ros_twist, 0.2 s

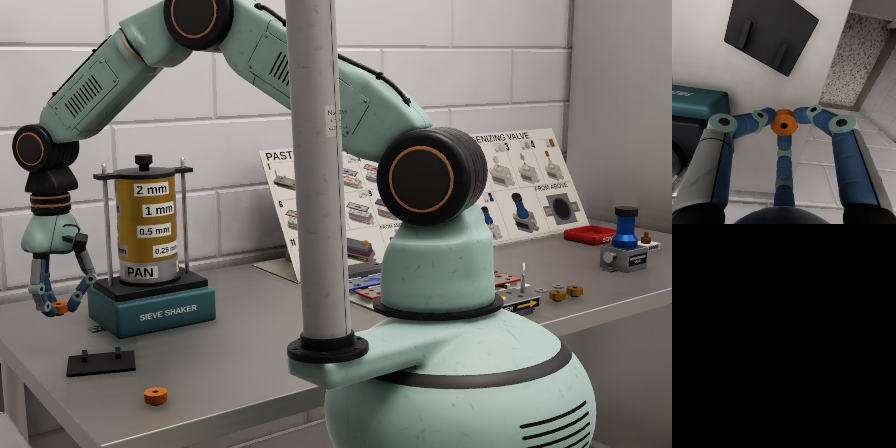R 503 324 79, -1 0 -100, 38 92 0, 22, tips 0 -18 145, 17 11 145, -17 10 145. Base. Camera -766 706 460, 79 -58 -20, -59 -81 0

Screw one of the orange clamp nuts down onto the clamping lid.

twist: {linear: {x: 0.001, y: 0.000, z: 0.224}, angular: {x: 0.01, y: -0.01, z: 1.41}}
gripper: {position: 0.019}
thumb: {thumb_x: 0.000, thumb_y: 0.000, thumb_z: 0.000}
index: {index_x: 0.000, index_y: 0.000, index_z: 0.000}
middle: {middle_x: 0.000, middle_y: 0.000, middle_z: 0.000}
cmd_vel: {linear: {x: 0.000, y: 0.000}, angular: {z: 0.00}}
